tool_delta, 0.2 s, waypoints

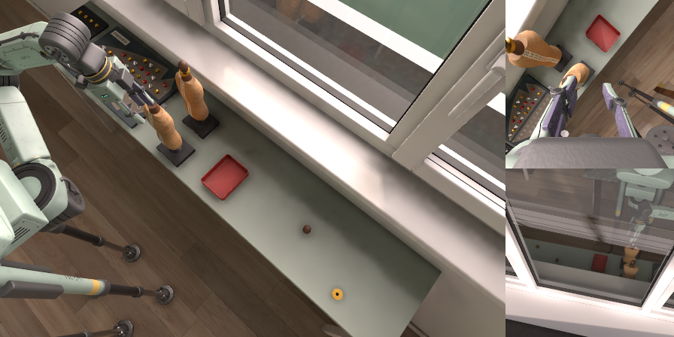R -302 679 463, 24 97 1, -6 3 -100, 45. Base. Camera 1006, -2 92 40, 100 2 0

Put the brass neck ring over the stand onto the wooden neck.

R581570546499502506500 B500500500
